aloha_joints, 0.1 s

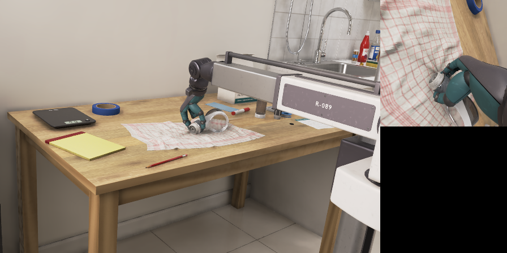R joints 91 90 251 -10 -72 -16, -2 -765 28, -31 32 -89, 14 -92 -38, 42, tips 16 16 122, 23 73 123, 7 73 123, -8 30 75, -17 31 67. Torso joints 508. Camera 960 325 465, -62 -73 -29, -77 63 9
[1.595, 1.565, 0.251, -0.170, -1.263, -0.275, 0.45, 0.016, 0.016, 0.122, 0.023, 0.073, 0.123, 0.007, 0.073, 0.123, -0.008, 0.030, 0.075, -0.017, 0.031, 0.067, 0.508]

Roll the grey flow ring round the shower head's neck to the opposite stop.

[1.595, 1.565, 0.251, -0.170, -1.263, -0.276, 0.29, 0.018, 0.052, 0.110, 0.022, 0.056, 0.119, 0.005, 0.054, 0.117, -0.008, 0.029, 0.071, -0.016, 0.030, 0.063, 0.508]
